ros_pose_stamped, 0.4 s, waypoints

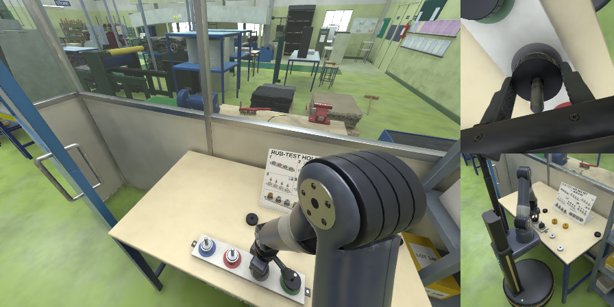R 289 173 52, 0 0 -100, -97 24 0, 57. Base. Camera 21 186 753, 74 29 -61, 37 -93 0
pose: {position: {x: 0.2892, y: 0.1733, z: 0.0524}, orientation: {x: -0.615, y: 0.788, z: 0.001, w: 0.001}}
gripper: {position: 0.0567}
base: {forward: 0.0000, left: 0.0000, turn_left: 0.000}

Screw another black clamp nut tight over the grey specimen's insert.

pose: {position: {x: 0.2887, y: 0.1739, z: 0.0529}, orientation: {x: -0.394, y: 0.919, z: 0.000, w: -0.005}}
gripper: {position: 0.0717}
base: {forward: 0.0000, left: -0.0001, turn_left: 0.000}
